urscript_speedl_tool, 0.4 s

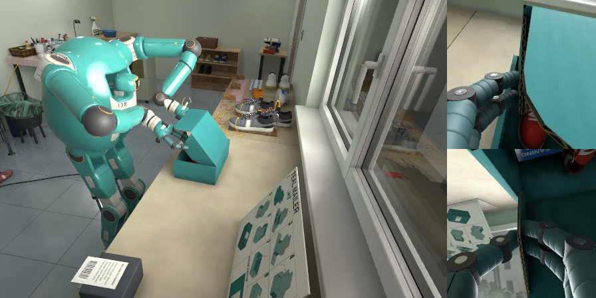R -119 557 984, 84 45 -29, 37 -10 92, 0, tips 0 -7 145, 12 6 146, -12 8 146. L -65 559 1205, 88 45 -17, -14 -10 -99, 0, tips 0 6 144, 12 -8 146, -12 -8 146. Base. Camera 1476, 3 49 87, 100 -6 0

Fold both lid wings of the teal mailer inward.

speedl(in_tool([0.013, -0.003, 0.000, -0.01, -0.08, -0.02]), a=5) # right
rq_move(254) # right
set_thumb([0.000, 0.000, 0.000]) # right
set_index([0.000, 0.000, 0.000]) # right
set_middle([0.000, 0.000, 0.000]) # right
speedl(in_tool([-0.004, -0.004, 0.001, -0.03, 0.09, 0.02]), a=5) # left
rq_move(255) # left
set_thumb([0.000, 0.000, 0.000]) # left
set_index([0.000, 0.000, 0.000]) # left
set_middle([0.000, 0.000, 0.000]) # left
set_base([0.000, 0.000, 0.000])
